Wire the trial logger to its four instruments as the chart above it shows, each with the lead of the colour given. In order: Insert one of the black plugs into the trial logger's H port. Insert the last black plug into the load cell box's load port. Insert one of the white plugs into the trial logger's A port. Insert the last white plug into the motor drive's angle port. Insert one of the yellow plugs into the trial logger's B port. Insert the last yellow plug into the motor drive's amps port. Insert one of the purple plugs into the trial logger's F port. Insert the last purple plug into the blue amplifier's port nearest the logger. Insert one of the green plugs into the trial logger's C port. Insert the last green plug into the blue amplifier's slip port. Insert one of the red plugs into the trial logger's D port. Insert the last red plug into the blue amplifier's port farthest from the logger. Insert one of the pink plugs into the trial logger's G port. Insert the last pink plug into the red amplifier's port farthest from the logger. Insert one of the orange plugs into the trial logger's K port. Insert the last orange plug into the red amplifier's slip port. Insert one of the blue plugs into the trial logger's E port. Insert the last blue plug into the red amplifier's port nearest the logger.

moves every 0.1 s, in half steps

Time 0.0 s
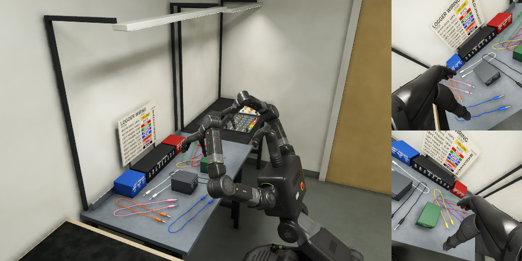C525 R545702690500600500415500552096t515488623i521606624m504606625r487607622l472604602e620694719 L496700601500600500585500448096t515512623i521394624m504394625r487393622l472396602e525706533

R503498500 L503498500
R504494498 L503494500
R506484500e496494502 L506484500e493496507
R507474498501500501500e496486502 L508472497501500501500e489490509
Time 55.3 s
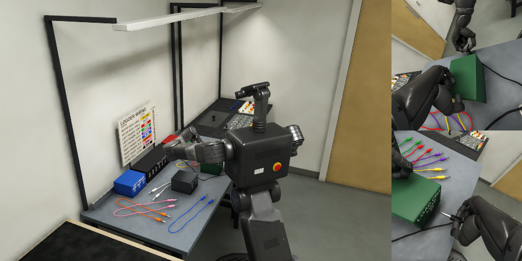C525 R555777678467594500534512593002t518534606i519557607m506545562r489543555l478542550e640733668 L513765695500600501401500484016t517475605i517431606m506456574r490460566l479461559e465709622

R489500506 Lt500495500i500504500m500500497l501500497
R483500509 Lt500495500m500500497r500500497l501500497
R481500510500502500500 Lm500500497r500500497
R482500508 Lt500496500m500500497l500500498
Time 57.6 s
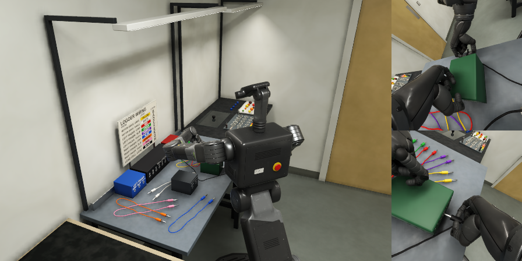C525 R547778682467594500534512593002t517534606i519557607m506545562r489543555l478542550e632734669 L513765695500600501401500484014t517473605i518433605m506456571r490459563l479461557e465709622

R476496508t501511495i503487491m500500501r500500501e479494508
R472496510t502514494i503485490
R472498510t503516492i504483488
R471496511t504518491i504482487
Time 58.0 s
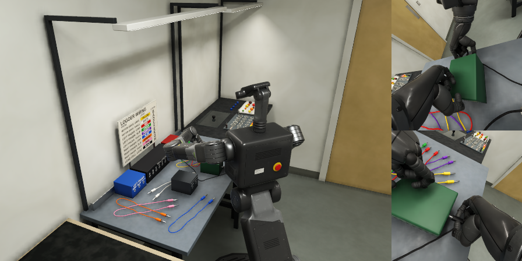C525 R544777683467595500535512593001t515535605i519557607m506545563r490543556l478542550e629733670 L514765695500600501401500484014t517473605i518433605m506456571r490459563l479461557e465709622

R467496513t505521487i504480486
R465496515t506522487i505480485 L500520497l500500501
R470496513 Lr500500501
Rt508521488 Lm500500501
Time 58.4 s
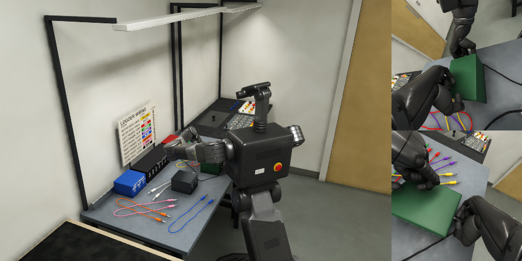C525 R541777684467594500535512593001t513536604i518557607m506545563r489543556l478542550e626733670 L514765695500600501401500483014t517474605i518433605m506456571r490459564l479461558e466709622

Lt500501501
hold
hold
Lt500500502i499499502
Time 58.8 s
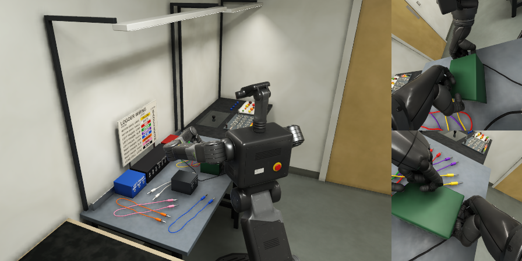C525 R540777684467594500535512593001t513536605i518557607m506545563r489543556l478542550e625733670 L514765695500600501401500484014t517473605i518433605m506456572r490459564l479461558e465709622

Li500500502m500500499r500500499l500500499
R493496505 Lm500500498r500500498
R500496503 Lt500500501l500499498
R504498501
Lt500501501i500499501l501500500
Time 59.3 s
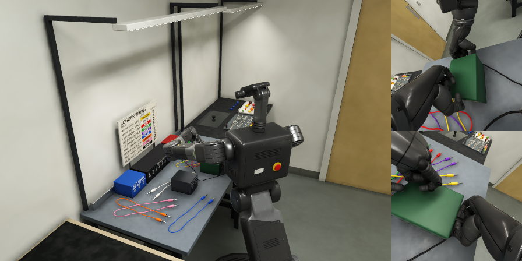C525 R540777684467594500534512593001t514536605i518557608m506545563r489543556l478542550e626733670 L513765695500600501401500484013t517473605i518433606m506456570r490459562l478460556e465709622

L498520496r500500501
Rt505518490i504482488r500500499 L498518496m500500501
Rt504513493i503486491m500500498r500501498l500501499 Ll500500501
Ri503487492m500500499 Lt500499502i500501502m500500499l500499500
R503498500t504515492i503485490r500500499l501500500 Lt500499501m500500498r499500498l500500499
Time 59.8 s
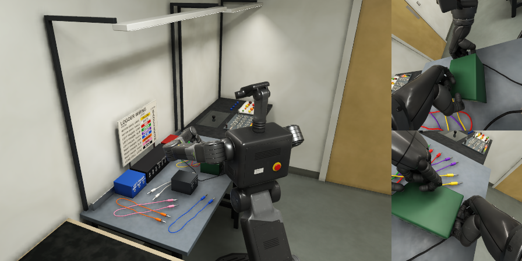C525 R541777684467594500534512593001t514535605i518557608m506545561r490544555l477543549e626733670 L513765695500600501401500484013t517473604i518432605m506456570r490459563l479460557e465709622

R504498501t505517490i504483488m500500501r500499501 Lm500500497l500500498
Rt505519488i505481486 Lt500500501r500499497l500500498
R504498501t505521486i505479484l500500501 Lr500499499
Lt500501501i500500501m500500501
Lr500500501l501500501
Lm500500502r500501502l501500502
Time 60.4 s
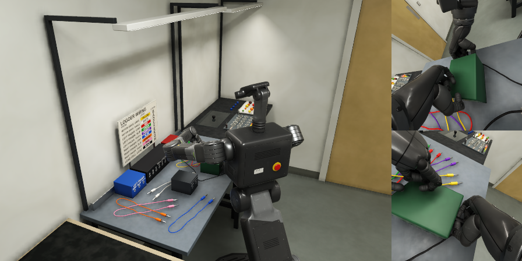C525 R541777684467594500534512593001t515535605i518557608m506545562r490543556l478542550e626733670 L513765695500600501401500484013t517473604i518432606m506456568r490459561l478460555e465709622

R501498501 Lm500500502r500501502
Lm500500502
Lr500500501
Lt500501502l500501501
R500498500
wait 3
R501498501t503515492i504484490 Li499500502m500500501
R504498501t501505498i501495498 Lt499503502i499499502r500500501l500500501
Rt500499500i500501500 Lt499504502i499497502m500500502r500500502
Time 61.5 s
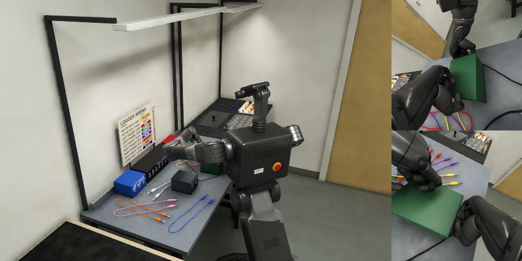C525 R541777684467594500534512593001t514535605i518558608m506545562r490543556l477542551e626733670 L513765695500600501401500484014t517473605i517432605m506456572r490459563l479461558e465709622

Rt500499500 Lt499505502i499496502m500500503l500500502
Rt500498499i500502499 Lt500505502i499495502m500500502r500500502
Rt500498499i500502499 Lt500506503i499494503
Rt500494500i499507500m500499502r500499502l500499501 Lt500507504i499493504
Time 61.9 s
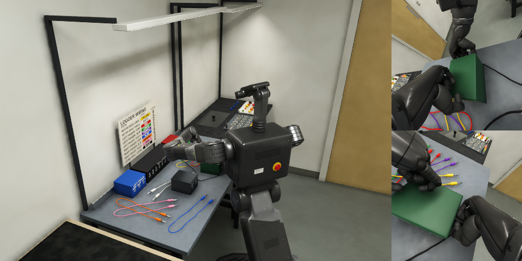C525 R541777684467594500534512593005t515533605i518560608m506545562r490543556l477542551e626733670 L513765695500600501401500484014t517474604i518432605m506457574r490460566l478461560e465709622

Rt502493502i499506500m500498507r500498504l500499503 Lt499508504i498492504
Rt502495501m500498507r500497505l501498506 Lt499509504i498491505
Rt502500500i500501500m500499507r500499506l501499504 Lt499510504
R500498500m500500505 Li498490505
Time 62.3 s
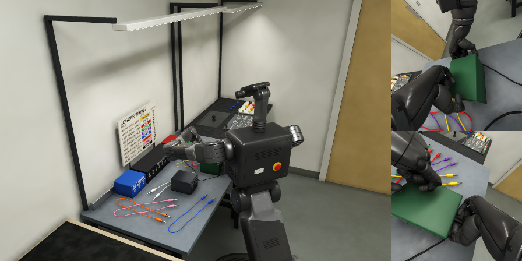C525 R541777684467594500534512593013t516527606i517566608m506543570r490540561l478540556e626733670 L514765695500600501401500484016t517475605i517432606m506456574r490460566l478461560e465709622

R500490500m500501504r500501503l501500502 L497512497t499510503i498490504
R503480500r500500502 L496504499t499511503i498489504
R504466498t501500500r500500502 L494492503i498489504
R507452495t500497501i499503500m500500501l500500502 L496480507499498499500t500508502i498490504
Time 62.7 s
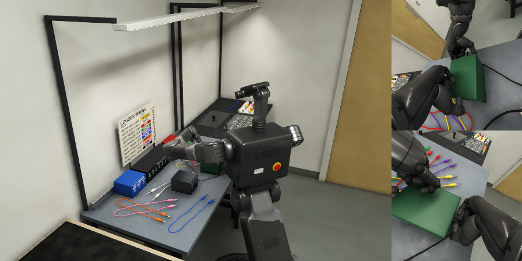C525 R542773684467594500534512593012t517528606i518566608m506544574r490541565l479540557e627733671 L513764695500600500401500484027t516483608i516425608m506456574r490460566l478461560e465708622

R511438494r500499501 L499470513t500497498i500504499
R515430492t500497500e502476518 L499466513t501485495i503518493m500500497r500500498l501500498
R515436492l501499501e502474518 L501472511t502476492i505526488r500500497l501500497
R514446494 L499480507t500501500i499496500m500500501r500500501l501500500
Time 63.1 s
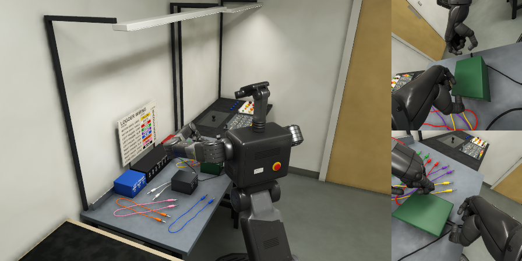C525 R544761683467594500534512593016t517525606i517569608m506544574r490540566l478539559e627728674 L512759698500600500401500483010t517472604i518438604m506456572r490460564l479461558e466706624

R510462495 L499490504t500505502i499493503m500500502r500500502l500500501
R506474497 Lt500510503i498487505
Lt500503501m500500501l500500501
R501494499
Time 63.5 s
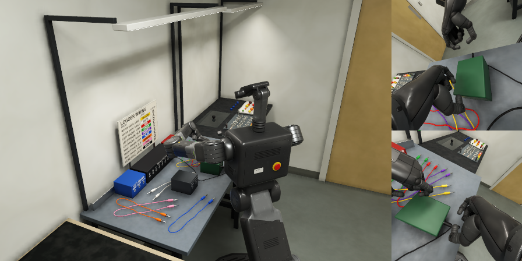C525 R545755683467594500534512593016t517525606i517569608m506544574r490540566l479539560e627727675 L512758699500600500401500483020t517478606i517429607m506457574r490460566l479461559e467705625

hold
L501498499
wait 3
R501498496
hold
hold
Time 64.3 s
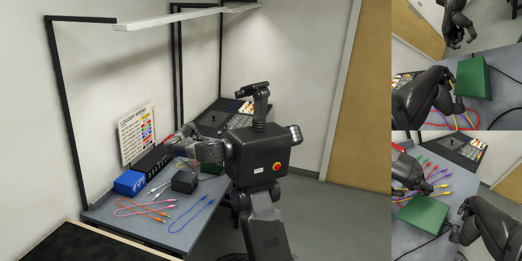C525 R545755682467594500534512593016t517525606i517569608m506544574r490540566l479539560e627727675 L512758699500600500401500483021t517478606i517428607m506457574r490460566l479461560e467705625

R501498499
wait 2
L501496499t500499500i500501500
L501492499t500494498i500506498m500500498r500500498l500500499
L501490499t500497500i500502500m500499500r500501500l500499500
L501488499t501495499i501504499m500500499r500500499l500500499
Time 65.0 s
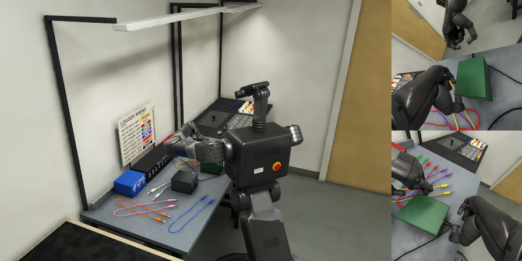C525 R545755682467594500534512593016t517525606i517569608m506544574r490540566l479539560e627727675 L512757699500600500401500483016t517475606i517431607m506456573r490460565l479461559e466705625

L500488497t501490497i501509497m500500497r500500497l500500498
L500488497t500501500i500501500m500500501r499500500l500501500
Li500497502r500500501l500500501
L501494499m500500502
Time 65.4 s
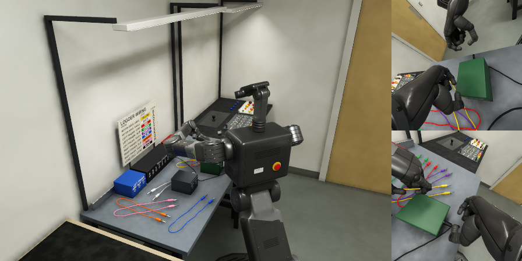C525 R545755682467594500534512593016t517525606i517569608m506544574r490540566l479539560e627727675 L512755699500600500401500483012t517472605i518434607m506456574r490460565l478461559e466704625

Lt500503501i499497501r500500501
hold
hold
hold
B500499503
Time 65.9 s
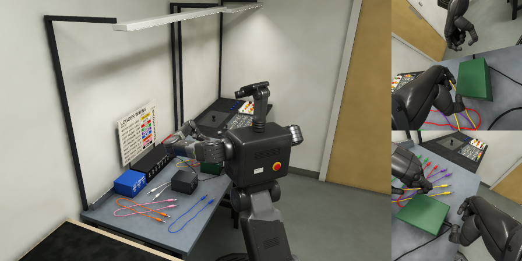C525 R545755682467594500534512593016t517525606i517569608m506544574r490540566l479539560e627727675 L512755699500600500401500483016t517475606i517431608m506456574r490460566l478461559e466704625

B500497509
B500496516
B501494522
B501492528
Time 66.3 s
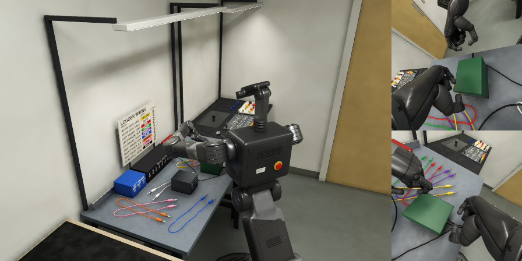C525 R542755682467594498529512595016t517525606i517569608m506544574r490540566l479539560e624727678 L508755696500600500402500478016t517475606i517431608m506456574r490460566l478461559e466704621

B501491533
B501490538
B501488544
B501486549
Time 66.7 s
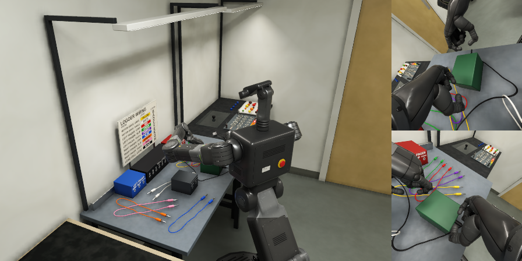C525 R535755680468594494518512598016t517525606i517569608m506544574r490540566l479539560e617727685 L499755690500600500406500466016t517475606i517431608m506456574r490460566l478461559e466704611

B501485555
B502484560
B502483563
B502481567
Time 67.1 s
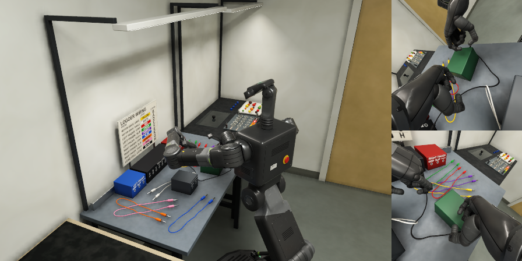C525 R524755675469594488499512599016t517525606i517569608m506544574r490540566l479539560e605727695 L487755679500600500414500450016t517475606i517431608m506456574r490460566l478461559e469704595

B502480571
B502480574
B503479577
B503478579
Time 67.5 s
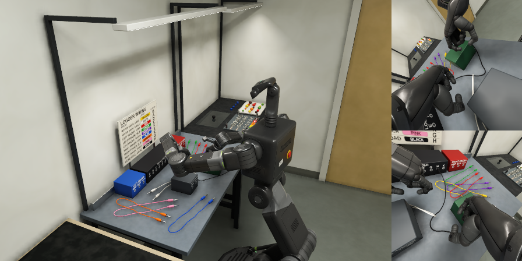C525 R513755667473594481477512596016t517525606i517569608m506544574r490540566l479539560e587727705 L476755662500600500427500431016t517475606i517431608m506456574r490460566l478461559e477704577

B503478581
B503477584
B503477584
B503477585
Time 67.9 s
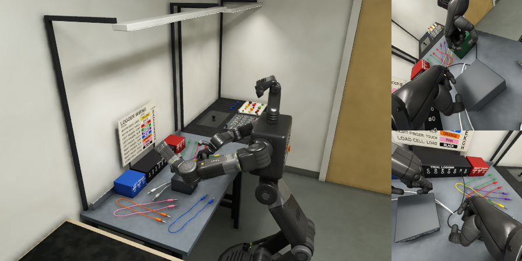C525 R502755655478594475453512588016t517525606i517569608m506544574r490540566l479539560e565727710 L468755641500600500447500415016t517475606i517431608m506456574r490460566l478461559e490704559

B503477586
B503477586
B503477585
B503476584
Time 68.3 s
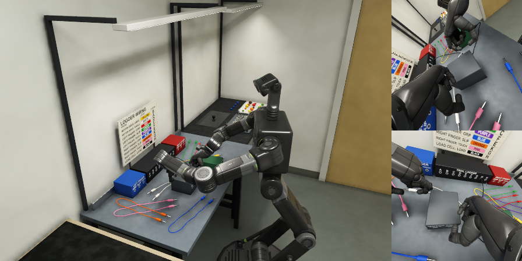C525 R495755640485594470432512573016t517525606i517569608m506544574r490540566l479539560e541727709 L465755618500600500470500404016t517475606i517431608m506456574r490460566l478461559e508704545

B503477583
B503478581
B503479579
B502480574
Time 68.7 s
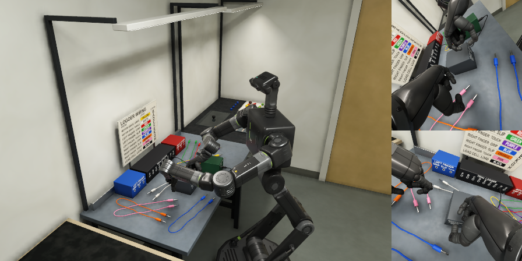C525 R492755625493594468417512554016t517525606i517569608m506544574r490540566l479539560e520727703 L468755596500600500494500400016t517475606i517431608m506456574r490460566l478461559e528704535

B502480571
B502481569
B502482566
B502483561
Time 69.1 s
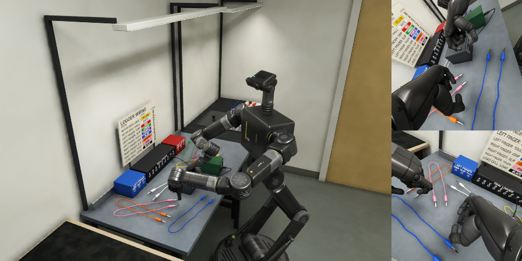C525 R492755612500594467408512536016t517525606i517569608m506544574r490540566l479539560e503727694 L475755579500600500515500401016t517475606i517431608m506456574r490460566l478461559e546704532

B502484556
B501486552
B501488547
B501489541
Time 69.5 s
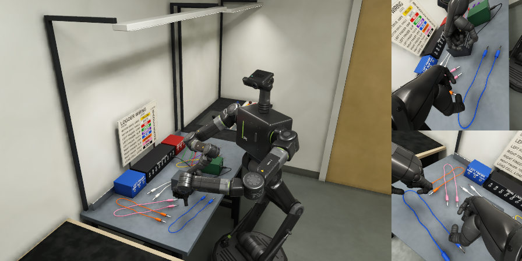C525 R494755603505594467403512522016t517525606i517569608m506544574r490540566l479539560e492727685 L482755568500600500530500404016t517475606i517431608m506456574r490460566l478461559e560704531

B501490536
B501492530
B501493524
B500495517
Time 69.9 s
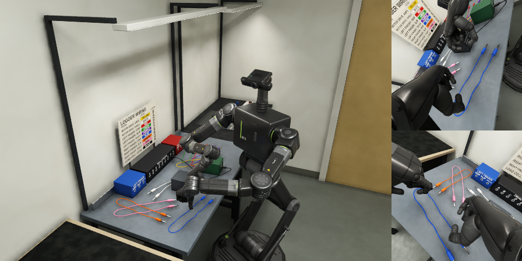C525 R496755598508594468402512513016t517525606i517569608m506544574r490540566l479539560e486727679 L487755562500600500538500407016t517475606i517431608m506456574r490460566l478461559e568704532

B500497511
B500499506
hold
hold
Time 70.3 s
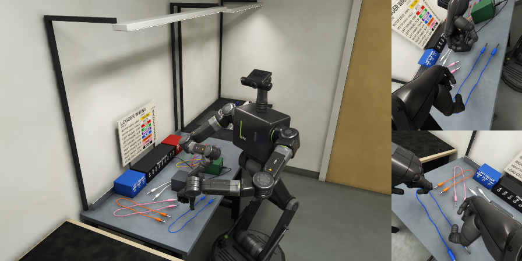C525 R496755597508594468401512512016t517525606i517569608m506544574r490540566l479539560e485727677 L488755560500600500539500408016t517475606i517431608m506456574r490460566l478461559e570704533

hold
hold
R488498508499504501500 L508496497500492500500
R472498516497510500500 L518492489500484500500
R450498528494520500500 L534486477500470500500
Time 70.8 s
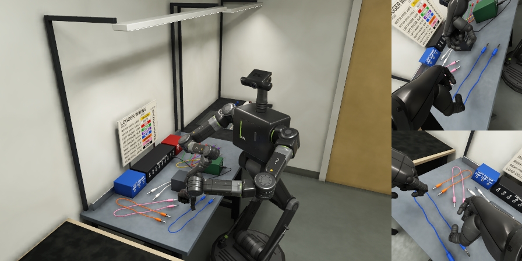C525 R493755598507594467402512515016t517525606i517569608m506544574r490540566l479539560e484727679 L489754559500600500544500410016t517475606i517431608m506456574r490460566l478461559e573704531

R430500539494528500500 L548482471500458500500
R406502550497532503500e489486557 L562478461500444500500
R392504557499532504500e487480559 L569476457500436500500
R388506561502532504500e487478556 L571474454500434500500
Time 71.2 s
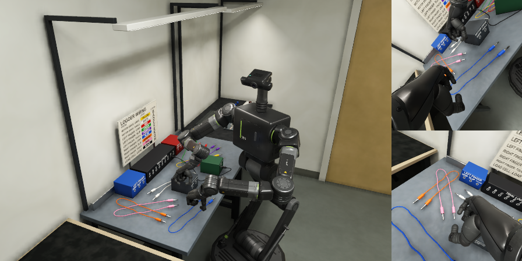C525 R478755606500593464406512532016t517525606i517569608m506544574r490540566l479539560e483724690 L499751553500600500569500428016t517475606i517431608m506456574r490460566l478461559e592702521

R390510562506528505500e490480547 L571474454501434501500
R392516567509526505500e492480541 L571472454501432501500
R399522568509524505500e496484540 L571474454501432499500
R412534574507524504500e502490542 L571474454501432499500
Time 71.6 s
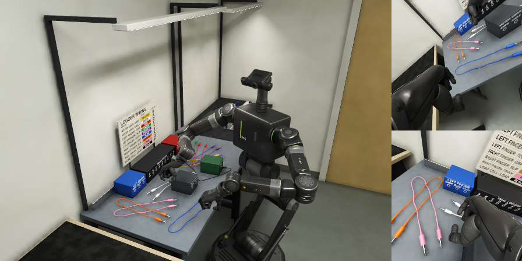C525 R455759618490595469414508550016t517525606i517569608m506544574r490540566l479539560e481721700 L513746543499600500594501467016t517475606i517431608m506456574r490460566l478461559e614697516

R426544579506524505500e508498542 L570474455500434500500
R443552578505522507500e511502542 L565476461500440500500
R460552569505518507500 L554480467501450499500
R474540552503512506500 L538484475501462499500
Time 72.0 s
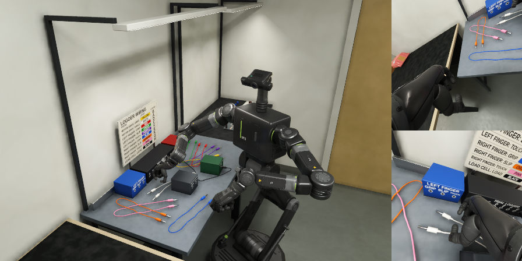C525 R440769635482595476424502564016t517525606i517569608m506544574r490540566l479539560e483721708 L528741534499600500599501515016t517475606i517431608m506456574r490460566l478461559e628692517

R485526535502508504500 L526490483500476500500
R491512519 L514496494499488499500
L506498500
hold
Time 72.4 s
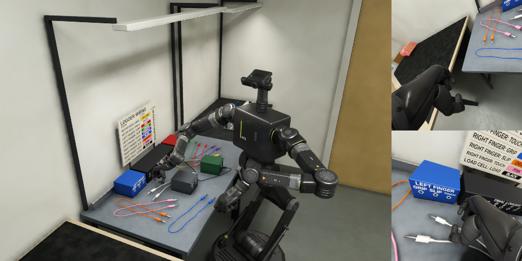C525 R437773640479595477426500567016t517525606i517569608m506544574r490540566l479539560e484721710 L531740531500600500597501526016t517475606i517431608m506456574r490460566l478461559e631692517

L500498500
hold
hold
R497504494
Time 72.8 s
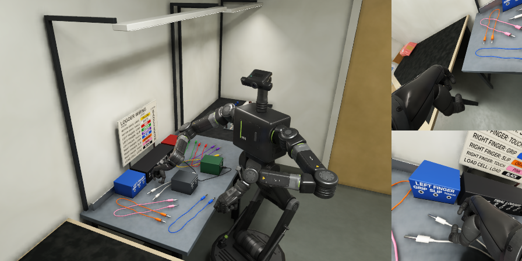C525 R437773640479595477426500567016t517525606i517569608m506544574r490540566l479539560e484721710 L531740531500600499597500526016t517475606i517431608m506456574r490460566l478461559e631692517

R491510489
R483520480
R477526474
R476530473500498500500
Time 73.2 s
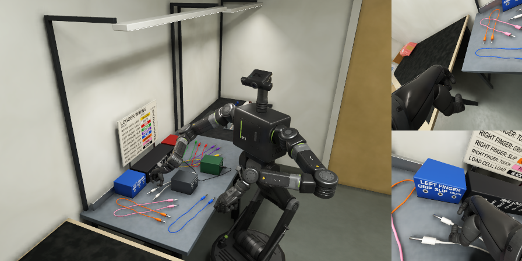C525 R434777636479595477426500567016t517525606i517569608m506544574r490540566l479539560e484723706 L531740531500600499597500526016t517475606i517431608m506456574r490460566l478461559e631692517

R481532480
R489532488
R497528494t500503500i500497500
R500520500i500497499
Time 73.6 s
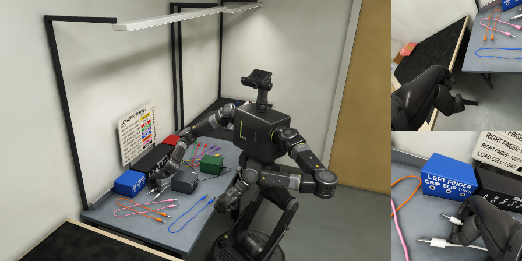C525 R431784633480595477425500566016t517525606i517569608m506544574r490540566l479539560e485726701 L531740531500600500597500526016t517475606i517431608m506456574r490460566l478461559e631692517

R501514501t500508498i501492497m500500498r500501498l500501498
Rt500500499i500498499m500499500r500501500l500501500
Rt501504498i501494498m500500498r500501499l500500499
Rt500497501i499503501m500500501r500500501l500500501
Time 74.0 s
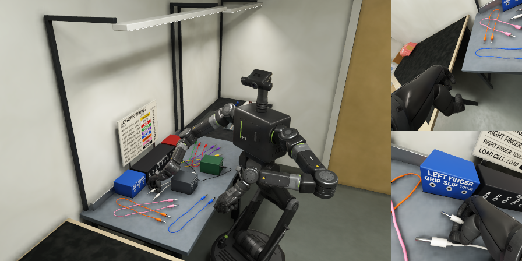C525 R431786633480595477425500566007t518530605i518562606m506543573r490541565l479539559e485727701 L531740531500600500597500526016t517475606i517431608m506456574r490460566l478461559e631692517

Rt500502501i500497501
Rt500502502i500497502l500500501
hold
Rt500504500i501495500
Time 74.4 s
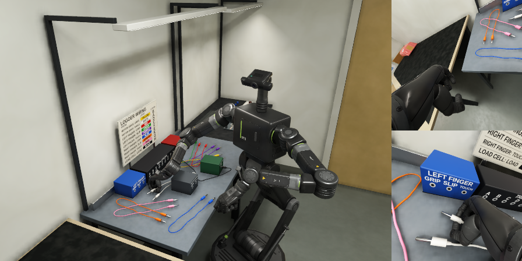C525 R431786633480595477425500566005t518532607i518560608m506543574r490540566l478539559e485727701 L531740531500600500597500526016t517475606i517431608m506456574r490460566l478461559e631692517

Rt500504500i501495500
Rt500501500i500499500
Rt501508496i502492495m500500499r500500499l501500499
Rt502517490i503484489m500500497r500500497l501500497
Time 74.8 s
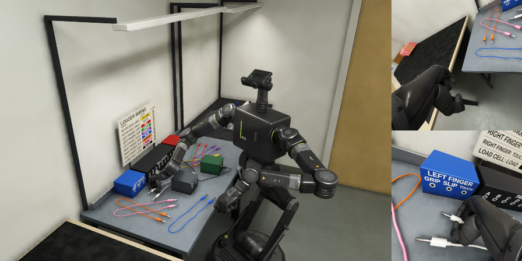C525 R431786633480595477425500567002t518533607i519558608m506543574r490540566l479539559e485727701 L531740531500600500597500526016t517475606i517431608m506456574r490460566l478461559e631692517

Rt503523485i505479484
Rt502519488i503481487m500500497r500500497
Rt502516491i503484490m500500497r500500497l501500498
Rt501511495i502487494m500500497l501500498
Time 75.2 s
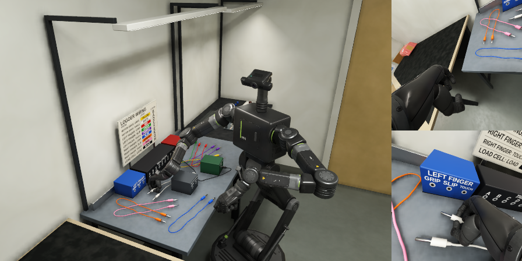C525 R431786633480595477425500567000t518535605i519557607m506544569r490540562l479539556e485727701 L531740531500600500597500526016t517475606i517431608m506456574r490460566l478461559e631692517

Rt501509496i502490495m500500497r500500497l500500498
Ri501489494m500500497r500500497l500500498
Rt502510495m500500497l500500498
Rm500500497r500501497l500501498
